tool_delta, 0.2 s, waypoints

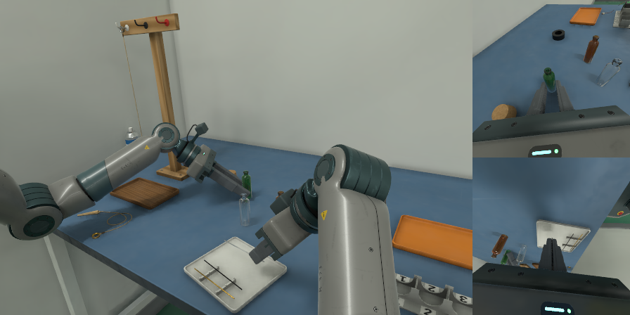R 16 368 461, -43 77 47, -72 2 -69, 1. L -4 396 767, 77 63 -4, -5 0 -100, 24. Camera 418, -3 36 93, 100 7 0

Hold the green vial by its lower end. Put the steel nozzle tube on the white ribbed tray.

R502500502500500503499 L500500500500500500495
